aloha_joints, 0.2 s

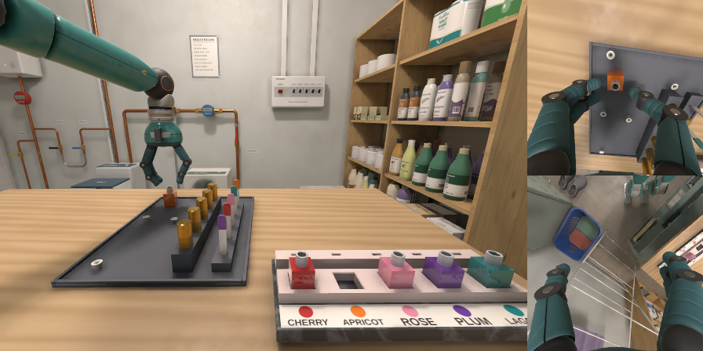R joints 156 -14 116 111 50 98 26, 329 -270 377, 0 0 -100, 0 100 0, 126, tips 0 -75 146, 12 74 147, -12 74 147. L joints 66 95 -75 66 -72 75 -55, 397 653 83, 0 1 -100, 77 -64 0, 39, tips 0 29 146, 12 -27 146, -12 -27 146. Torso joints 482. Base. Head 45 14. Camera 174 66 237, 68 69 -25, 71 -70 0
[1.144, 1.661, -1.317, 1.145, -1.253, 1.312, -0.967, 0.31, 0.000, 0.029, 0.146, 0.012, -0.027, 0.146, -0.012, -0.027, 0.146, 2.723, -0.236, 2.021, 1.946, 0.866, 1.718, 0.462, 1.00, 0.000, -0.075, 0.146, 0.012, 0.074, 0.147, -0.012, 0.074, 0.147, 0.482, 0.000, 0.000, 0.000, 0.792, 0.250]

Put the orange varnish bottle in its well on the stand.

[1.132, 1.656, -1.320, 1.150, -1.252, 1.296, -0.963, 0.31, 0.000, 0.029, 0.145, 0.012, -0.026, 0.146, -0.012, -0.026, 0.146, 2.723, -0.236, 2.021, 1.946, 0.866, 1.718, 0.462, 1.00, 0.000, -0.075, 0.146, 0.012, 0.074, 0.147, -0.012, 0.074, 0.147, 0.482, 0.000, 0.000, 0.000, 0.790, 0.250]
